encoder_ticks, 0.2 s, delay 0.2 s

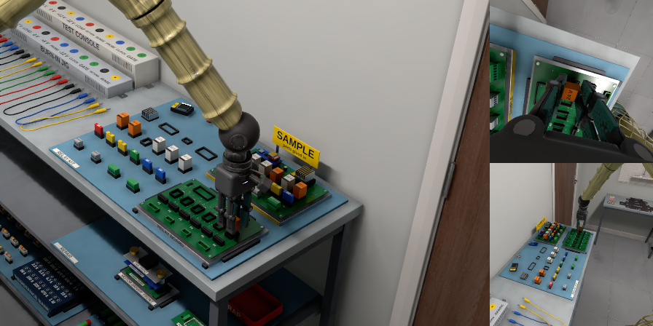R joints 131 22 -30 94 15 -35 46, 656 -661 72, -1 0 -100, -100 6 1, 27. Torso joints 702. Base. Camera -364 -1565 1147, 63 54 -56, 68 -73 6
3536,2301,1709,3113,2220,1645,2567,27,702,0,0,2048

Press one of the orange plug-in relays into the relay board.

3536,2307,1710,3116,2220,1651,2563,0,701,0,0,2048
